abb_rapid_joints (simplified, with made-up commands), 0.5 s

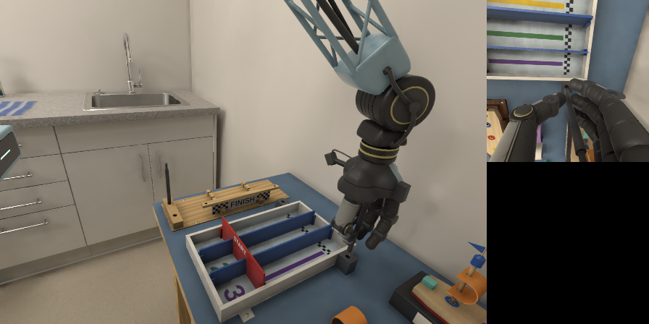R joints 15 48 -3 85 6 44 -25, 812 -228 885, 7 0 -100, 100 6 7, 7, tips 0 -15 176, 30 10 178, 0 15 179, -30 12 178. Torso joints 497. Camera 413 -474 1217, 41 81 -42, 90 -43 6
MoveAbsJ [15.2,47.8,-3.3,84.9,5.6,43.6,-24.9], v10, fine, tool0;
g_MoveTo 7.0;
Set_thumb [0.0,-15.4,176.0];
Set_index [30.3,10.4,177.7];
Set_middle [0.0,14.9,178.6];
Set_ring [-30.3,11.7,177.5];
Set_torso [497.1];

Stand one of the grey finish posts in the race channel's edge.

MoveAbsJ [16.0,47.3,-2.4,88.1,6.3,37.3,-25.9], v30, fine, tool0;
g_MoveTo 3.7;
Set_thumb [0.0,-14.4,175.5];
Set_index [30.3,10.4,177.8];
Set_middle [0.0,12.8,177.6];
Set_ring [-30.3,12.5,177.5];
